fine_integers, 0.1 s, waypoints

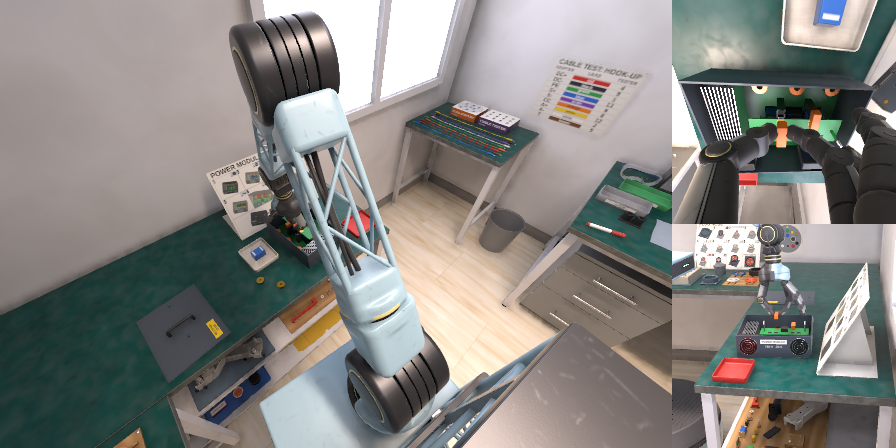R 684 -96 120, 11 -16 -98, 97 23 7, 8, tips 0 -20 175, 30 96 175, 0 12 177, -30 95 176. Camera 7 159 862, 57 -38 -73, -55 -84 0
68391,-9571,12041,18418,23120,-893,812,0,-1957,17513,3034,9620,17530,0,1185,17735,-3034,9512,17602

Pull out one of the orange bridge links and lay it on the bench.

68336,-8291,13113,18389,23274,-788,0,0,-647,16982,3034,9397,17622,0,-822,16831,-3034,9398,17638
